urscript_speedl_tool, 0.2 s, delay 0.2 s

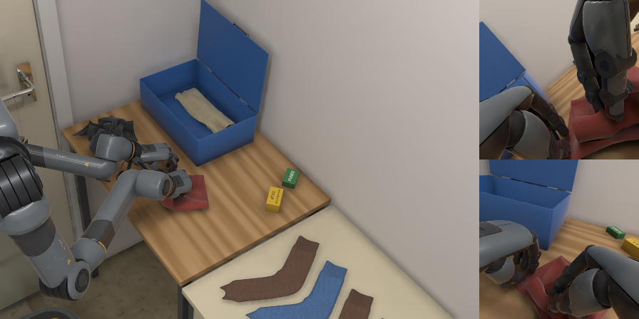R -105 1400 1281, -25 90 37, 83 0 56, 0, tips 16 39 125, 24 54 125, 6 53 127, -13 48 121. L -118 1420 1364, 31 94 13, -85 34 -40, 4, tips 17 -37 124, 24 -57 124, 6 -57 124, -13 -57 121. Base. Camera 2242, 5 70 71, 100 -7 0

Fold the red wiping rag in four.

speedl(in_tool([0.033, 0.006, 0.015, 0.00, 0.00, 0.00]), a=5) # right
rq_move(255) # right
set_thumb([0.000, 0.000, 0.000]) # right
set_index([0.000, 0.000, 0.000]) # right
set_middle([0.000, 0.000, 0.000]) # right
set_ring([0.000, 0.000, 0.000]) # right
speedl(in_tool([0.000, 0.000, 0.000, 0.00, 0.00, 0.00]), a=5) # left
rq_move(237) # left
set_thumb([0.000, 0.000, 0.000]) # left
set_index([0.000, 0.000, 0.000]) # left
set_middle([0.000, 0.000, 0.000]) # left
set_ring([0.000, 0.000, 0.000]) # left
set_base([0.000, 0.000, 0.00])
